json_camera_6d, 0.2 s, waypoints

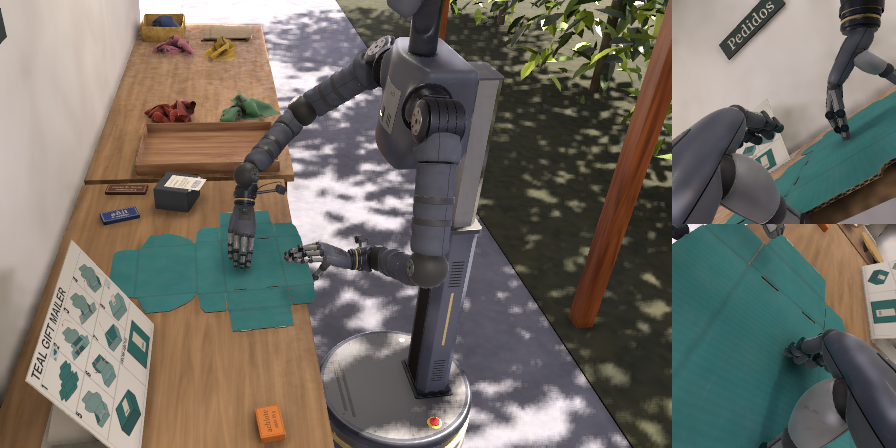R -259 82 1820, -15 86 49, 11 51 -85, 96, tips 15 -13 122, 21 106 124, 5 106 125, -13 107 122, -28 104 102. L -97 121 1737, -84 53 13, 51 66 55, 96, tips 15 12 123, 21 -105 124, 4 -106 126, -13 -107 122, -28 -104 102. Base. Camera 1062, 5 -85 -53
{"right": {"position": [-0.259, 0.082, 1.820], "rotation": [0.982, 0.074, 0.174, 0.113, 0.508, -0.854], "gripper": 0.096, "thumb": [0.015, -0.013, 0.122], "index": [0.021, 0.106, 0.124], "middle": [0.005, 0.106, 0.125], "ring": [-0.013, 0.107, 0.122], "little": [-0.028, 0.104, 0.102]}, "left": {"position": [-0.097, 0.121, 1.737], "rotation": [-0.205, -0.527, 0.825, 0.507, 0.664, 0.550], "gripper": 0.096, "thumb": [0.015, 0.012, 0.123], "index": [0.021, -0.105, 0.124], "middle": [0.004, -0.106, 0.126], "ring": [-0.013, -0.107, 0.122], "little": [-0.028, -0.104, 0.102]}, "base": [0.000, 0.000, 0.000]}

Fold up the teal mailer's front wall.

{"right": {"position": [-0.258, 0.096, 1.831], "rotation": [0.984, 0.058, 0.169, 0.113, 0.532, -0.839], "gripper": 0.096, "thumb": [0.015, -0.007, 0.123], "index": [0.021, 0.106, 0.124], "middle": [0.004, 0.112, 0.126], "ring": [-0.013, 0.107, 0.122], "little": [-0.028, 0.104, 0.102]}, "left": {"position": [-0.101, 0.108, 1.727], "rotation": [-0.205, -0.528, 0.824, 0.514, 0.659, 0.549], "gripper": 0.096, "thumb": [0.015, 0.012, 0.123], "index": [0.021, -0.106, 0.124], "middle": [0.004, -0.106, 0.126], "ring": [-0.013, -0.107, 0.122], "little": [-0.028, -0.104, 0.102]}, "base": [0.000, 0.000, 0.000]}
